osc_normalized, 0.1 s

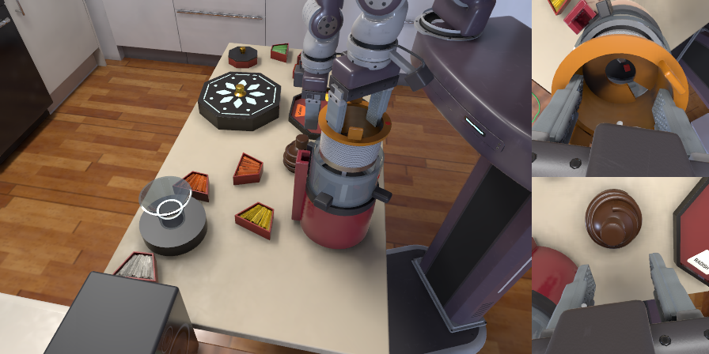R 325 -195 155, -1 0 -100, -39 -92 0, 58. L 321 -3 277, 1 0 -100, -97 -26 -1, 73. Base. Camera 571 462 678, -14 -67 -72, -98 21 0

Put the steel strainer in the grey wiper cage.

[0.000, 0.000, 0.000, 0.000, 0.000, 0.000, -0.23, 0.003, 0.004, -0.030, 0.000, 0.000, 0.000, -0.63, 0.000, 0.000, 0.000]
